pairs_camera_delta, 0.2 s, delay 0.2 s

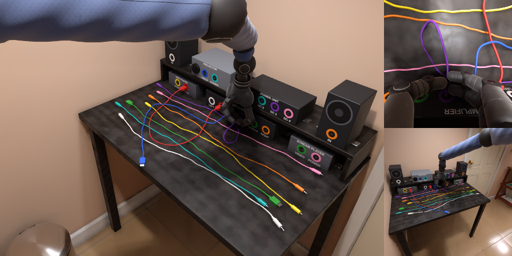R 177 -24 1280, -1 75 67, -68 -49 54, 1, tips 0 -14 159, 15 7 160, -15 11 160. Base. Camera 775, 1 -80 -60

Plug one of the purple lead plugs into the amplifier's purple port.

position x=+8 y=-6 z=+4 grip=-1 thumb thumb_x=+0 thumb_y=+23 thumb_z=-17 index index_x=+0 index_y=-20 index_z=-13 middle middle_x=+0 middle_y=-20 middle_z=-13 | base forward=+0 left=+0 turn_left=+0.0
